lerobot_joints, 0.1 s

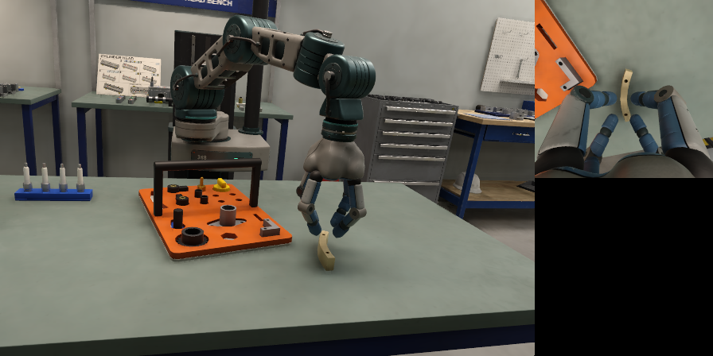R joints 14 -40 54 53 0 73 -5, 687 187 67, 0 0 -100, 86 51 0, 38, tips 0 -29 157, 29 0 156, 0 28 156, -27 0 156. Torso joints 591. Base. Camera 1326 -75 347, -93 21 -29, 19 98 9
{"j1.pos": 13.6, "j2.pos": -39.6, "j3.pos": 54.0, "j4.pos": 53.1, "j5.pos": 0.2, "j6.pos": 72.8, "j7.pos": -5.1, "grip.pos": 24, "thumb_x.pos": 0.0, "thumb_y.pos": -29.2, "thumb_z.pos": 156.5, "index_x.pos": 28.6, "index_y.pos": 0.0, "index_z.pos": 156.1, "middle_x.pos": 0.0, "middle_y.pos": 28.2, "middle_z.pos": 156.1, "ring_x.pos": -27.3, "ring_y.pos": 0.0, "ring_z.pos": 156.2, "t1.pos": 591.1, "forward.pos": 0.0, "left.pos": 0.0, "turn_left.pos": 0.0}

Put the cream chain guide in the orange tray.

{"j1.pos": 16.0, "j2.pos": -42.6, "j3.pos": 56.5, "j4.pos": 53.9, "j5.pos": -0.1, "j6.pos": 69.4, "j7.pos": -4.2, "grip.pos": 22, "thumb_x.pos": 0.0, "thumb_y.pos": -26.9, "thumb_z.pos": 155.9, "index_x.pos": 25.7, "index_y.pos": 0.0, "index_z.pos": 155.4, "middle_x.pos": 0.0, "middle_y.pos": 25.3, "middle_z.pos": 155.5, "ring_x.pos": -24.4, "ring_y.pos": 0.0, "ring_z.pos": 155.6, "t1.pos": 591.2, "forward.pos": 0.0, "left.pos": 0.0, "turn_left.pos": 0.0}
